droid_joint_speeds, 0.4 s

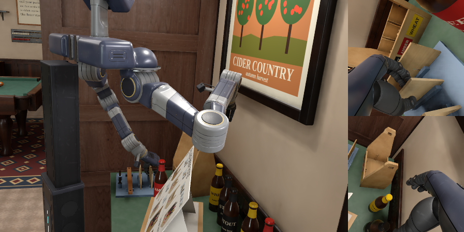R joints 75 76 -74 110 91 -73 -15, 437 -241 433, 0 0 -100, 69 72 0, 96, tips 15 -12 123, 21 106 124, 4 106 125, -13 107 122, -28 104 102. L joints 45 48 -142 95 -15 -69 77, 367 135 88, 18 38 -91, -90 44 0, 23, tips 15 -28 124, 24 -66 125, 6 -66 125, -10 -41 66, -21 -39 60. Torso joints 796. Base. Camera -406 -1053 788, 58 77 -27, 81 -59 6

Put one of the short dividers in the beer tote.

[0.00, 0.00, 0.00, 0.00, 0.00, 0.00, 0.00, 0.00, 0.000, 0.000, 0.000, 0.000, 0.000, 0.000, 0.000, 0.000, 0.000, 0.000, 0.000, 0.000, 0.000, 0.000, 0.000, 0.00, 0.00, -0.01, -0.01, -0.01, 0.01, 0.01, 0.85, 0.000, -0.013, 0.000, 0.000, 0.011, -0.001, 0.001, 0.011, -0.001, 0.000, 0.000, 0.000, 0.000, 0.000, 0.000, 0.000, 0.000, 0.000, 0.000]
